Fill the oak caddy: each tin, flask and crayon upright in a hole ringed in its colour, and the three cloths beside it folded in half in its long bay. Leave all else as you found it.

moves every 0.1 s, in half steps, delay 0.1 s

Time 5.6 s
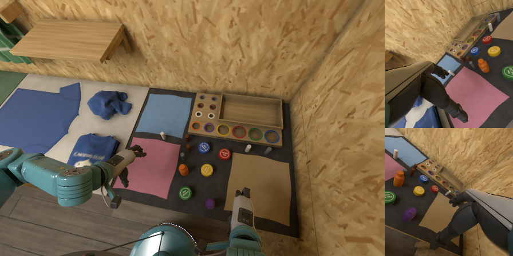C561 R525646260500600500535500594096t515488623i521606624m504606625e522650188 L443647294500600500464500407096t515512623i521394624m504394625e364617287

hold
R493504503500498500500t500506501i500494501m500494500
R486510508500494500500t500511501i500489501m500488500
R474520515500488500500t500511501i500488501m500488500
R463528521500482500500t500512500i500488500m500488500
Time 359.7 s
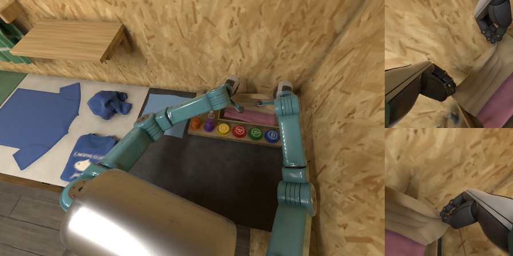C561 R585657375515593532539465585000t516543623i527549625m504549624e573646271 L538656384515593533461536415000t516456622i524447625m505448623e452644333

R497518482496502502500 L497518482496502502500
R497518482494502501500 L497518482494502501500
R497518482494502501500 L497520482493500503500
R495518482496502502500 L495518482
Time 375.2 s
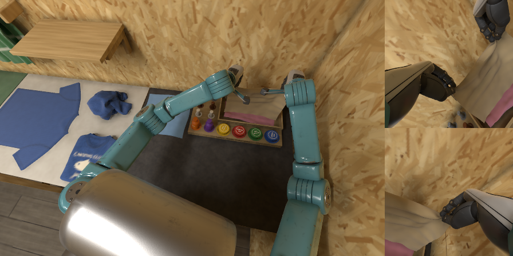C561 R583636365514596525546471584000t516543623i527549625m504549624e577636272 L536636374512596526459529413000t516456622i524447625m505448623e456633334

R498502485495502504500 L498504485
R497502486496502502500 L497502486496500502500
R497504486496502502500 L496504488494500501500
R497504489496502502500 L497504489
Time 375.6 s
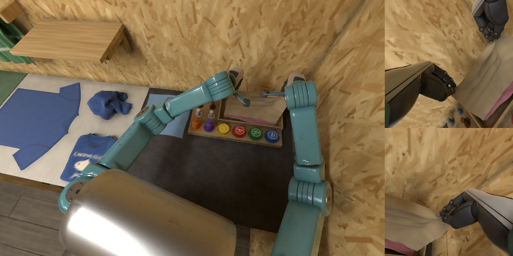C561 R582636362512597522548475584000t516543623i527549625m504549624e577636271 L535636371511597523458525413000t516456622i524447625m505448623e457633334

L500504493497502501500
hold
R500502500 L500500500
hold
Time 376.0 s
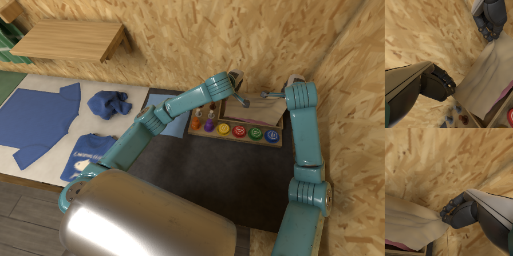C561 R582637361512597521548476584000t516543623i527549625m504549624e577637271 L535637370511597521457524413000t516456622i524447625m505448623e457634334

hold
hold
hold
hold
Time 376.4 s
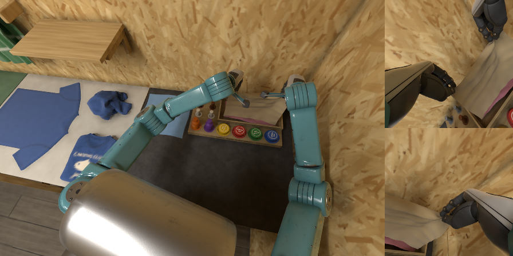C561 R582637361512597521548476584000t516543623i527549625m504549624e577637271 L535637370511597521457524413000t516456622i524447625m505448623e456634334

hold
hold
hold
hold
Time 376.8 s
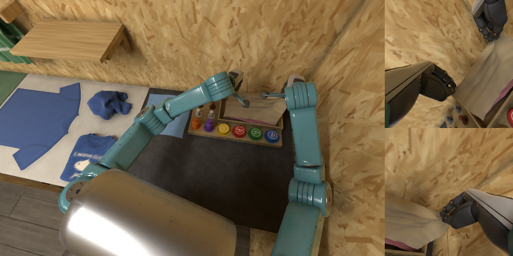C561 R582637361512597521548476584000t516543623i527549625m504549624e577637271 L535637370511597521457524413000t516456622i524447625m505448623e456634334

hold
hold
hold
hold
hold
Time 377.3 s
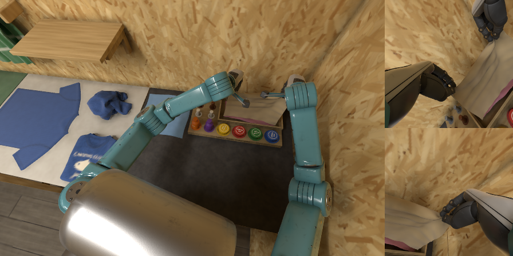C561 R582637361512597521548476584000t516543623i527549625m504549624e577637271 L535637370511597521457524413000t516456622i524447625m505448623e456634334

hold
hold
hold
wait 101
R500506500 L500508500e495498504
